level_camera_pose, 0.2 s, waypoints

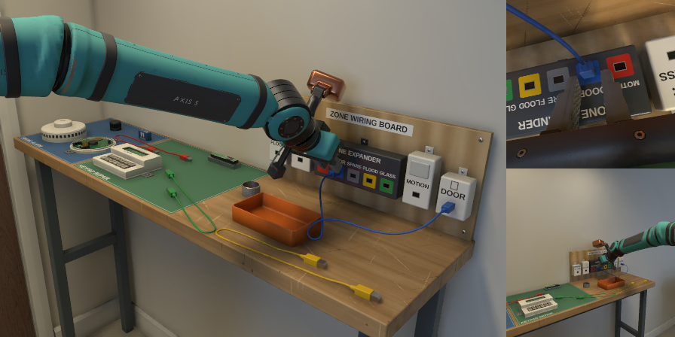R 162 350 946, 50 65 57, -75 -1 67, 23. Camera 447, 0 36 93, 100 -1 0
R541588486550565557425499567023

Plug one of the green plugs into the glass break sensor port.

R527584486536569563414500551023
